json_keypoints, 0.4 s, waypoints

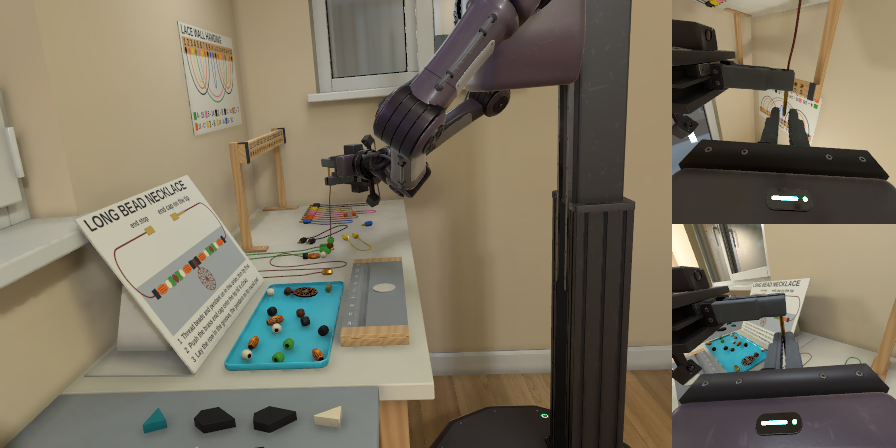R 457 -176 201, 71 71 0, 71 -71 -1, 4. L 457 -169 251, 71 -71 -1, 71 71 0, 12. Base. Camera 305 1141 417, 11 -96 -24, -99 -9 -8
{"right": {"points": [372.4, -260.5, 201.1, 448.8, -167.2, 201.5, 465.6, -184.0, 201.3]}, "left": {"points": [372.1, -84.0, 251.3, 468.6, -157.1, 250.6, 445.8, -180.1, 250.5]}, "base": [0.0, 0.0, 0.000]}

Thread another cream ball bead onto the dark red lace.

{"right": {"points": [372.3, -260.3, 201.0, 450.1, -168.4, 201.2, 464.2, -182.6, 201.1]}, "left": {"points": [359.4, -61.7, 255.1, 459.0, -132.1, 247.4, 425.9, -163.8, 246.2]}, "base": [-0.1, 0.2, 0.000]}
